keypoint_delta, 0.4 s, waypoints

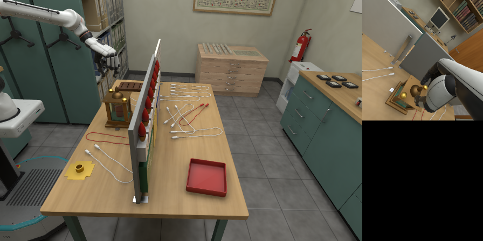R -367 466 1081, 2 99 -10, 100 -2 0, 23, tips 21 36 177, 22 97 178, 9 62 106, -14 57 94, -30 56 85. Base. Camera 753, 3 57 82, 100 -6 0

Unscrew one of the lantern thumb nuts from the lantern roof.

R501499512496500501505500502t500499500i500501500m500500500r500500501l500500500 B500500500
